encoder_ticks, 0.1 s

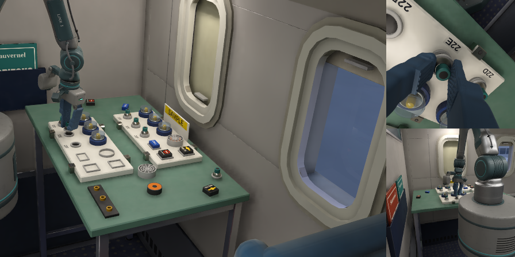R joints -9 25 140 24 19 -37, 359 84 60, -6 12 -99, -39 91 14, 21. Torso joints 159. Base. Camera -18 -1403 755, 47 78 -41, 88 -47 9
1947,2331,3636,2317,2265,1627,21,159,0,0,2048

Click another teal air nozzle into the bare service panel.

1949,2334,3634,2323,2266,1619,16,159,0,0,2048
